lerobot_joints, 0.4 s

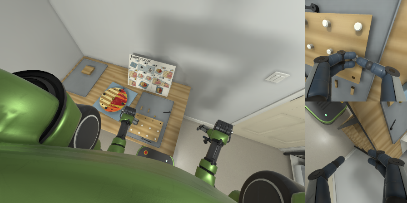R joints 11 -14 110 -14 -102 -69, 384 -253 978, 24 35 -91, 52 74 42, 56, tips 0 -37 145, 12 36 147, -12 36 147. L joints 12 -19 96 -23 -74 -96, 313 267 870, 0 -31 -95, 0 95 -31, 1, tips 0 9 129, 12 -8 131, -12 -9 131. Torso joints 842. Base. Camera 91 21 1828, 43 16 -89, 34 -94 0
{"right_j1.pos": 11.3, "right_j2.pos": -13.7, "right_j3.pos": 109.9, "right_j4.pos": -13.8, "right_j5.pos": -101.9, "right_j6.pos": -68.6, "right_grip.pos": 44, "right_thumb_x.pos": 0.0, "right_thumb_y.pos": -36.8, "right_thumb_z.pos": 144.9, "right_index_x.pos": 11.5, "right_index_y.pos": 36.0, "right_index_z.pos": 146.7, "right_middle_x.pos": -11.5, "right_middle_y.pos": 36.0, "right_middle_z.pos": 146.6, "left_j1.pos": 11.7, "left_j2.pos": -19.3, "left_j3.pos": 96.4, "left_j4.pos": -22.6, "left_j5.pos": -73.7, "left_j6.pos": -95.8, "left_grip.pos": 0, "left_thumb_x.pos": 0.0, "left_thumb_y.pos": 9.2, "left_thumb_z.pos": 129.3, "left_index_x.pos": 11.5, "left_index_y.pos": -8.4, "left_index_z.pos": 131.0, "left_middle_x.pos": -11.5, "left_middle_y.pos": -8.7, "left_middle_z.pos": 131.0, "t1.pos": 842.3, "forward.pos": 0.0, "left.pos": 0.0, "turn_left.pos": 0.0}

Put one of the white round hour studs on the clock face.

{"right_j1.pos": 11.3, "right_j2.pos": -13.7, "right_j3.pos": 109.9, "right_j4.pos": -13.9, "right_j5.pos": -102.0, "right_j6.pos": -68.6, "right_grip.pos": 44, "right_thumb_x.pos": 0.0, "right_thumb_y.pos": -36.9, "right_thumb_z.pos": 144.9, "right_index_x.pos": 11.5, "right_index_y.pos": 36.4, "right_index_z.pos": 146.7, "right_middle_x.pos": -11.5, "right_middle_y.pos": 36.0, "right_middle_z.pos": 146.6, "left_j1.pos": 11.6, "left_j2.pos": -19.5, "left_j3.pos": 97.2, "left_j4.pos": -22.5, "left_j5.pos": -74.3, "left_j6.pos": -95.9, "left_grip.pos": 0, "left_thumb_x.pos": 0.0, "left_thumb_y.pos": 7.1, "left_thumb_z.pos": 127.9, "left_index_x.pos": 11.5, "left_index_y.pos": -6.0, "left_index_z.pos": 129.7, "left_middle_x.pos": -11.5, "left_middle_y.pos": -6.8, "left_middle_z.pos": 129.7, "t1.pos": 842.2, "forward.pos": -0.2, "left.pos": 0.1, "turn_left.pos": 0.0}
